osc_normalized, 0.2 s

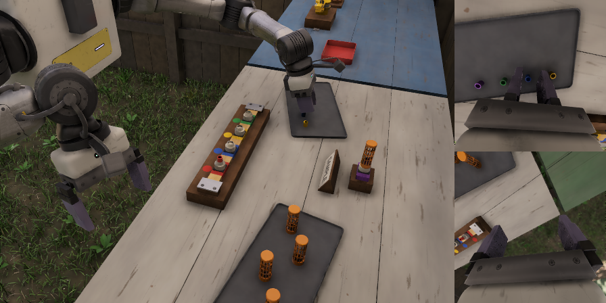R 419 -372 204, 29 -11 -95, -35 -94 0, 94. L 604 254 46, 32 1 -95, 3 -100 0, 28. Camera 728 -689 628, -28 72 -63, 93 36 0

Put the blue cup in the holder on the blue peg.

[0.000, 0.000, 0.000, 0.000, 0.000, 0.000, -1.00, -0.002, 0.006, -0.057, 0.000, 0.000, 0.000, 0.57]
